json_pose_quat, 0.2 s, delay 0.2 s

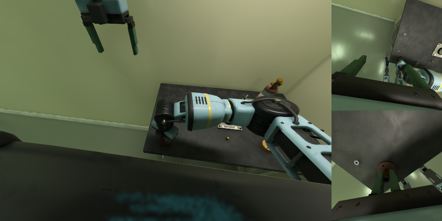R 358 45 39, 0 0 -100, -50 -87 0, 16. L 484 217 395, 0 0 -100, 0 -100 0, 110. Base. Camera 126 10 555, 61 8 -79, 13 -99 0
{"right": {"position": [0.358, 0.045, 0.039], "rotation": [0.001, -0.966, 0.259, 0.002], "gripper": 0.016}, "left": {"position": [0.484, 0.217, 0.395], "rotation": [0.000, 1.000, 0.001, 0.000], "gripper": 0.110}, "base": [0.000, 0.000, 0.000]}

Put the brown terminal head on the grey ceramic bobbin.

{"right": {"position": [0.362, 0.036, 0.065], "rotation": [0.000, -0.961, 0.276, 0.003], "gripper": 0.000}}
